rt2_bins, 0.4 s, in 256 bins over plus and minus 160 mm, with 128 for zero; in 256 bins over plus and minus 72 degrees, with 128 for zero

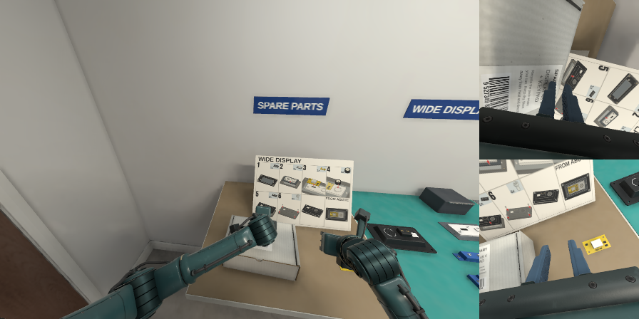R 486 -208 151, 71 -7 -70, -10 -99 0, 30. L 560 8 108, 73 0 -68, 68 1 73, 12. Base. Camera 119 16 606, 87 15 -47, 17 -98 0

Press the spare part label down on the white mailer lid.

0 128 128 128 128 128 128 185 101 128 127 128 128 128 227 128 128 128
